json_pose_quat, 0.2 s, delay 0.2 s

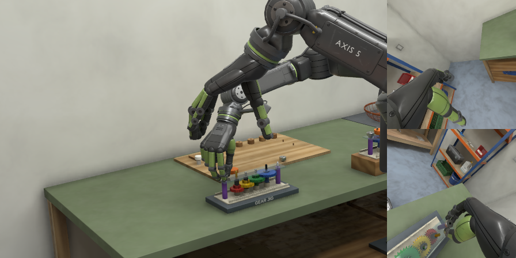R 514 -74 940, 0 0 -100, 24 97 0, 17, tips 15 27 125, 24 58 126, 6 59 126, -10 40 66, -21 39 60. L 313 476 1224, 0 0 -100, -100 0 0, 96, tips 15 12 123, 21 -106 124, 4 -106 125, -13 -107 122, -28 -104 102. Base. Camera 7 1472 1517, 34 -90 -26, -94 -34 -6
{"right": {"position": [0.514, -0.074, 0.940], "rotation": [0.001, 0.122, 0.993, -0.001], "gripper": 0.017, "thumb": [0.015, 0.027, 0.125], "index": [0.024, 0.058, 0.126], "middle": [0.006, 0.059, 0.126], "ring": [-0.010, 0.040, 0.066], "little": [-0.021, 0.039, 0.060]}, "left": {"position": [0.313, 0.476, 1.224], "rotation": [0.001, 0.707, -0.707, 0.001], "gripper": 0.096, "thumb": [0.015, 0.012, 0.123], "index": [0.021, -0.106, 0.124], "middle": [0.004, -0.106, 0.125], "ring": [-0.013, -0.107, 0.122], "little": [-0.028, -0.104, 0.102]}, "base": [0.000, 0.000, 0.000]}

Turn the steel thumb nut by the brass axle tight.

{"right": {"position": [0.513, -0.077, 0.940], "rotation": [0.003, 0.315, 0.949, -0.003], "gripper": 0.000, "thumb": [0.018, 0.053, 0.116], "index": [0.021, 0.043, 0.120], "middle": [0.005, 0.047, 0.120], "ring": [-0.010, 0.040, 0.063], "little": [-0.021, 0.039, 0.057]}, "left": {"position": [0.312, 0.475, 1.224]}}
